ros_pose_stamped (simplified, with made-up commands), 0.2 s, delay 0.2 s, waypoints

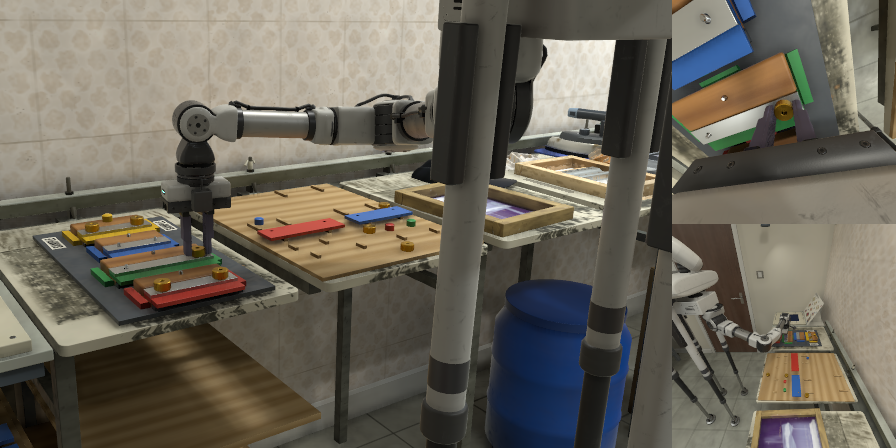R 692 218 47, 0 0 -100, -16 -99 0, 25. Base. Camera -467 753 478, 78 -56 -29, -58 -82 3
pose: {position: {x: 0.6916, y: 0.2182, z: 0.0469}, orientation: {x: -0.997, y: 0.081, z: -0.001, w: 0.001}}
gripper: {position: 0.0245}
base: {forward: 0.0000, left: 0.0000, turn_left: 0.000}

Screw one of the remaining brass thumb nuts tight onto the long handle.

pose: {position: {x: 0.6907, y: 0.2190, z: 0.0476}, orientation: {x: -0.945, y: 0.328, z: -0.001, w: 0.001}}
gripper: {position: 0.0000}
base: {forward: 0.0003, left: -0.0003, turn_left: 0.000}
